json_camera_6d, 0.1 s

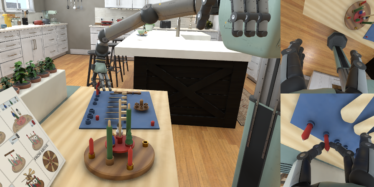R -255 -39 1339, -14 98 14, 74 19 -64, 7, tips 0 -14 144, 23 90 139, 0 11 146, -23 89 139. L 153 -129 419, -3 94 34, -27 -33 90, 126, tips 0 76 145, 23 -74 147, 0 -74 147, -23 -74 147. Base. Camera 493, 3 -94 -34
{"right": {"position": [-0.255, -0.039, 1.339], "rotation": [0.655, -0.010, 0.756, 0.742, 0.195, -0.641], "gripper": 0.007, "thumb": [0.000, -0.014, 0.144], "index": [0.023, 0.090, 0.139], "middle": [0.000, 0.011, 0.146], "ring": [-0.023, 0.089, 0.139]}, "left": {"position": [0.153, -0.129, 0.419], "rotation": [-0.963, 0.061, -0.264, -0.269, -0.333, 0.904], "gripper": 0.126, "thumb": [0.000, 0.076, 0.145], "index": [0.023, -0.074, 0.147], "middle": [0.000, -0.074, 0.147], "ring": [-0.023, -0.074, 0.147]}, "base": [0.000, 0.000, 0.000]}

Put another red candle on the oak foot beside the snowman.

{"right": {"position": [-0.255, -0.044, 1.338], "rotation": [0.655, -0.010, 0.756, 0.742, 0.195, -0.641], "gripper": 0.000, "thumb": [0.000, 0.009, 0.132], "index": [0.023, 0.085, 0.142], "middle": [0.000, -0.025, 0.123], "ring": [-0.023, 0.082, 0.143]}, "left": {"position": [0.153, -0.129, 0.419], "rotation": [-0.963, 0.060, -0.264, -0.269, -0.333, 0.904], "gripper": 0.126, "thumb": [0.000, 0.076, 0.145], "index": [0.023, -0.074, 0.147], "middle": [0.000, -0.074, 0.147], "ring": [-0.023, -0.074, 0.147]}, "base": [0.000, 0.000, 0.000]}
